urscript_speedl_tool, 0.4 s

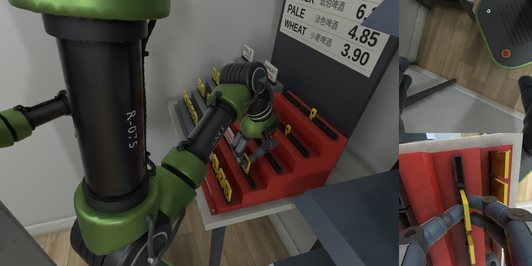R 130 438 437, -12 99 -4, -96 -13 -24, 1, tips 0 -9 144, 12 9 146, -12 9 146. L -291 577 565, 44 89 -13, -82 35 -46, 126, tips 0 75 145, 12 -74 147, -12 -74 147. Base. Camera 549, 1 62 78, 100 -1 0

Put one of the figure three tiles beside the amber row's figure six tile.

speedl(in_tool([0.000, 0.002, -0.004, 0.00, 0.00, 0.00]), a=5) # right
rq_move(240) # right
set_thumb([0.000, -0.013, 0.002]) # right
set_index([0.000, 0.015, 0.002]) # right
set_middle([0.000, 0.015, 0.002]) # right
speedl(in_tool([0.000, 0.000, 0.000, 0.00, 0.00, 0.00]), a=5) # left
rq_move(0) # left
set_thumb([0.000, 0.000, 0.000]) # left
set_index([0.000, 0.000, 0.000]) # left
set_middle([0.000, 0.000, 0.000]) # left
set_base([0.000, 0.000, 0.000])
